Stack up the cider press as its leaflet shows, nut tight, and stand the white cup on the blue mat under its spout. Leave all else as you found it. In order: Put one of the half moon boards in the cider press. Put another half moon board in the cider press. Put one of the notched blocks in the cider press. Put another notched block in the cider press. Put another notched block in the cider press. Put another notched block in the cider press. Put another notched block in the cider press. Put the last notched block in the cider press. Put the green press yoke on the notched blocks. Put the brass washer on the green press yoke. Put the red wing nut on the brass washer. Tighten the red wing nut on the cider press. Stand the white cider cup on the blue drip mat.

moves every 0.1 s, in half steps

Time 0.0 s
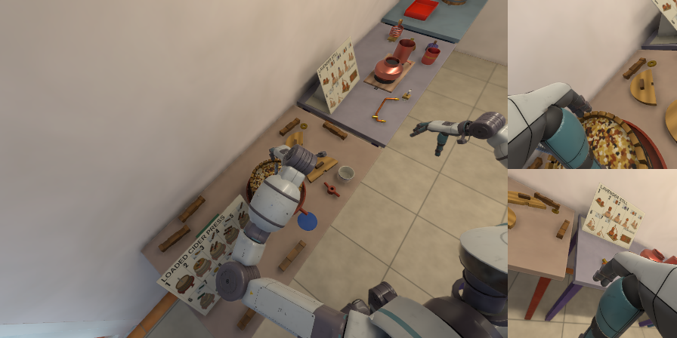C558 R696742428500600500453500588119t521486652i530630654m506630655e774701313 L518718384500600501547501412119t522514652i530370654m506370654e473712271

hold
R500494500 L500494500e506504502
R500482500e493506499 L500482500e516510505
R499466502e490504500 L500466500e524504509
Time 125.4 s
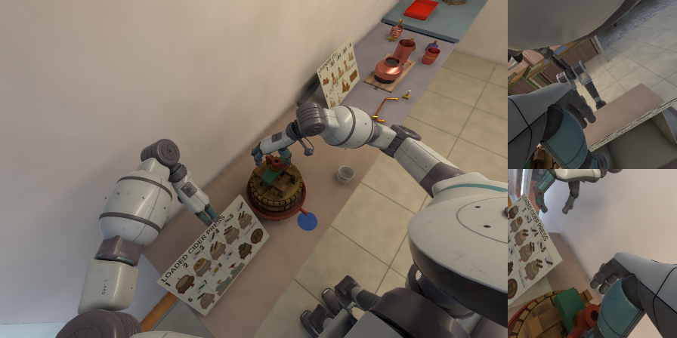C558 R504694373500600500400500510089t518501653i530610655m505610655e630693393 L442691322500600500423500564061t522483653i530401655m506401655e421631234

R450500447t503491499i500505500
R434502471t504496500
R429502500t504501501
R433502526t503504501
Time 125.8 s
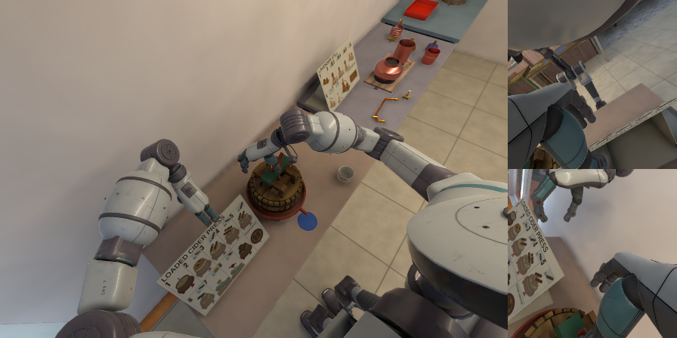C558 R490695369501600500400501510100t522493652i530613655m505613655e615694392 L441691322500600500423500564061t522483653i530401655m506401655e421631234

R452500554t501506501
R474500569t500508501
R504500572t498508501
R533502565t498507501
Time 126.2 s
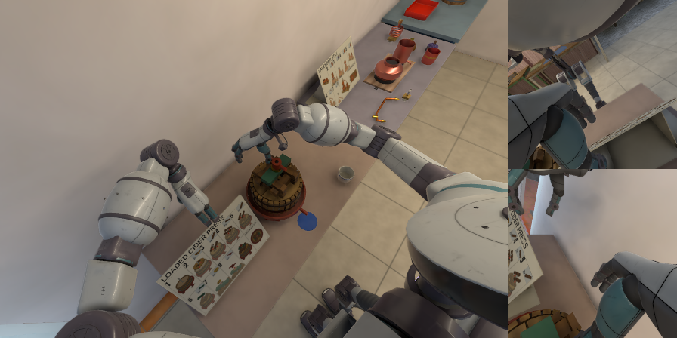C558 R486695380501600500401501510092t525500653i530613655m505613655e612692393 L441691322500600500423500564061t522483653i530401655m506401655e421631234

R558502546t496505500
R571502523
R573502492
R563502466t498497500
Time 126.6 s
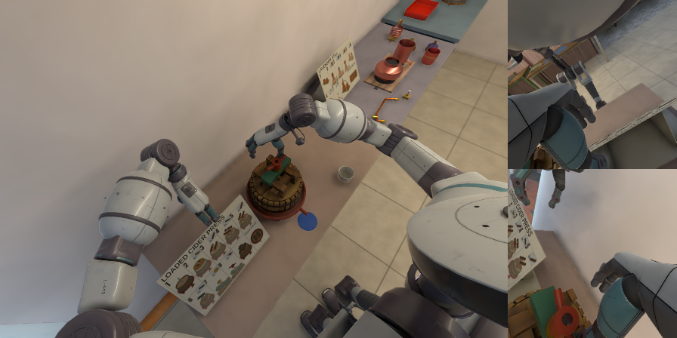C558 R501695385500600500401500510085t521508653i530613655m505613655e626692394 L442691322500600500423500564061t522483653i530401655m506401655e421631234

R540500443t499495500
R516500428t500495500
R486502428t501496500
R460502438t502497500
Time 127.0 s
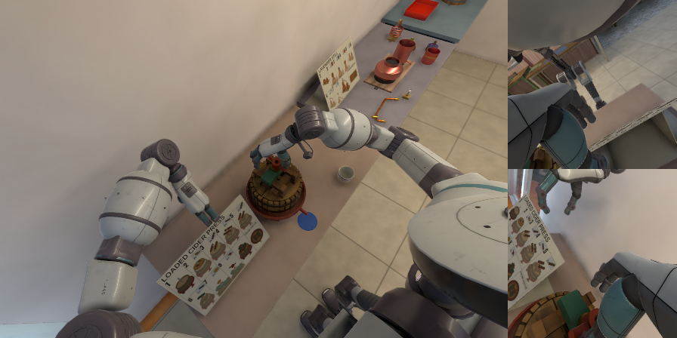C558 R502695371500600500400500510091t519502653i530613655m505613655e628694392 L442691322500600500423500564061t522483653i530401655m506401655e421631234

R439502462t503499500
R429502487
R429500518t503502500
R441500542t502503500
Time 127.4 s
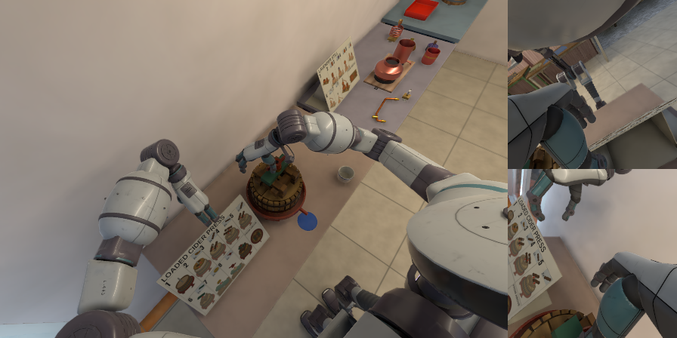C558 R490696369501600500400501510093t522499653i530613655m505613655e613695392 L441691322500600500423500564061t522483653i530401655m506401655e421631234

R466500562t501504500e488484508
R493502573
R524500570t498503500
R548502556t497502500
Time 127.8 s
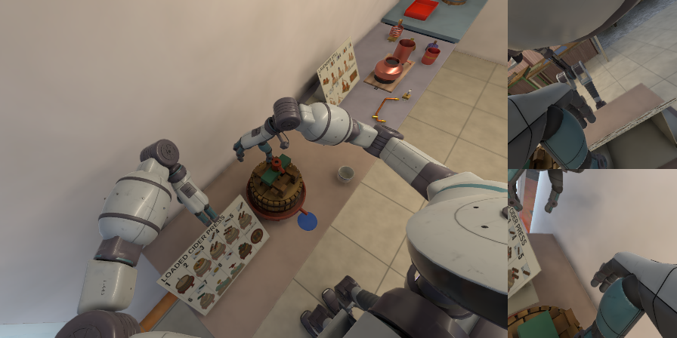C558 R488696384501600500401501510088t524504653i530613655m505613655e614692394 L441691322500600500423500564061t522483653i530401655m506401655e421631234

R565502531t496501500
R572500506t496499500
R568500475
R554502451t499496500
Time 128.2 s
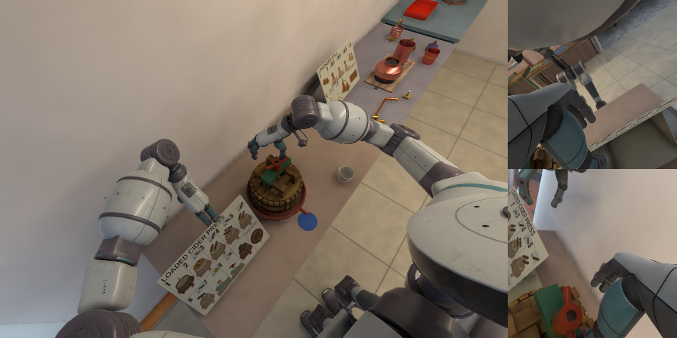C558 R503696383500600500401500510087t519506653i530613655m505613655e629692394 L442691322500600500423500564061t522483653i530401655m506401655e421631234

R528502433
R499500428t501496500
R468502434t502497499
R446502449
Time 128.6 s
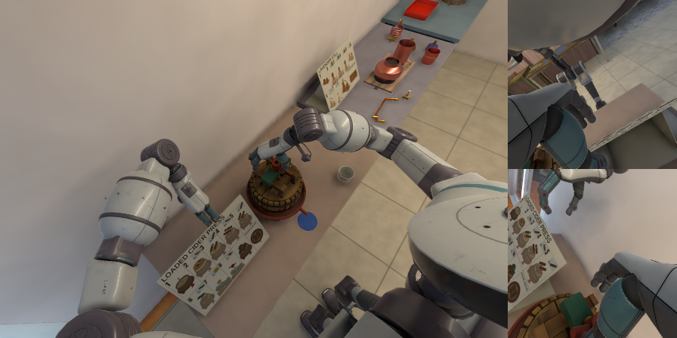C558 R501696369500600500400500510092t519500653i530613655m505613655e627694392 L442691322500600500423500564061t522483653i530401655m506401655e421631234

R431502478t503500500
R427500506t503502501
R437502534t503503501
R454500555
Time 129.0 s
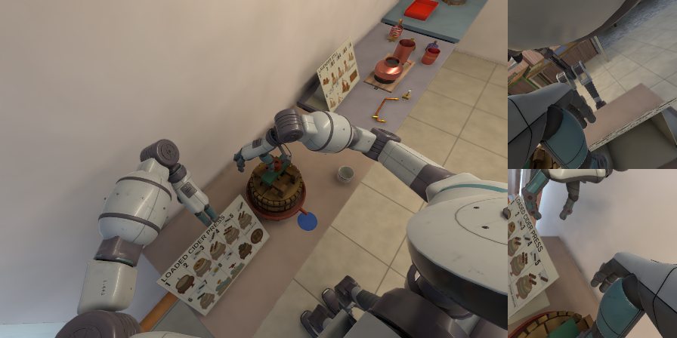C558 R487697372501600500400501510093t523500653i530613655m505613655e612695392 L441691322500600500423500564061t522483653i530401655m506401655e421631234

R484502569t500504500
R510502571t499504500
R538502561t497503500
R559500544
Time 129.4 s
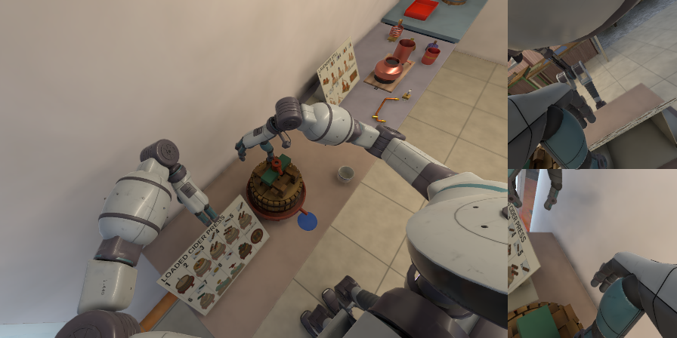C558 R489697384501600500401501510088t524505653i530613655m505613655e616693393 L441691322500600500423500564061t522483653i530401655m506401655e421631234

R572500516t496499500
R571500488
R559502458t498497500
R538502439t499496500e532502498
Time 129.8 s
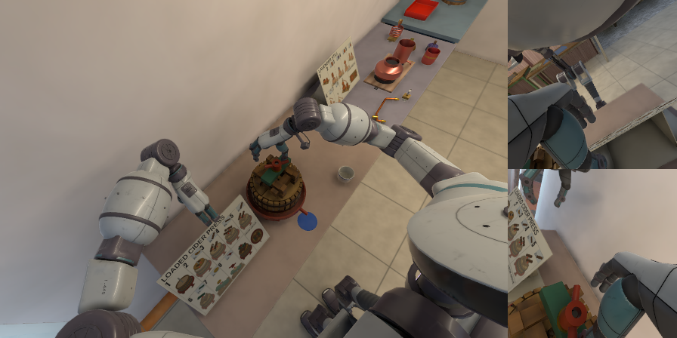C558 R503697383500600500401500510087t520506653i530613655m505613655e630693393 L442691322500600500423500564061t522483653i530401655m506401655e421631234

R511502432
R488500437t501497500
R471500449t502498500
R462502465t504499500
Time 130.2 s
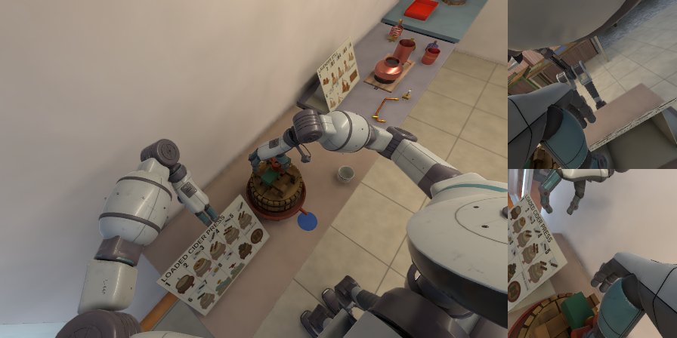C558 R501697370500600500400500510094t516499653i530613655m505613655e627694392 L441691322500600500423500564061t522483653i530401655m506401655e421631234

R461500479
R463500486t508505501
R473500492t510509502
Rt511513502
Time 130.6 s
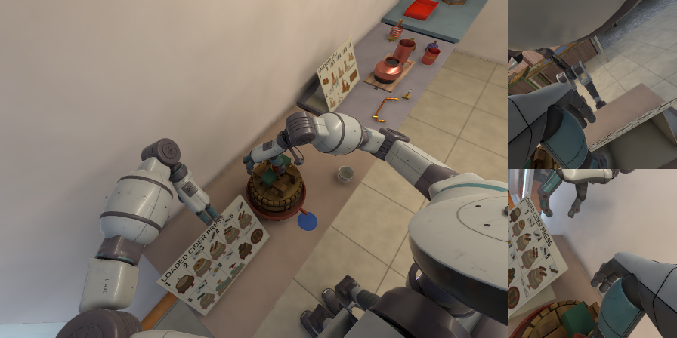C558 R497698368501600500400501509101t515491651i530613655m505613655e620695392 L442690322500600500423500564061t522483653i530401655m506401655e421631234

Rt512516502
Rt513519502
Rt514521502
Rt514522501
